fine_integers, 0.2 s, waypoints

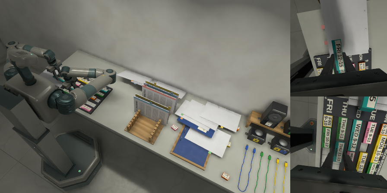R 336 40 55, 0 0 -100, 100 0 0, 35. L 395 261 88, 0 0 -100, 100 0 0, 35. Base. Camera -354 -1024 1387, 56 29 -77, 48 -88 2
33639,3952,5510,22198,22221,-41,3490,39537,26084,8815,-22203,-22209,70,3495,0,0,0

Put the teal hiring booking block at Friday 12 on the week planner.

33590,4041,5336,22237,22233,-25,0,39532,26093,8854,-22206,-22214,70,2492,-25,57,4
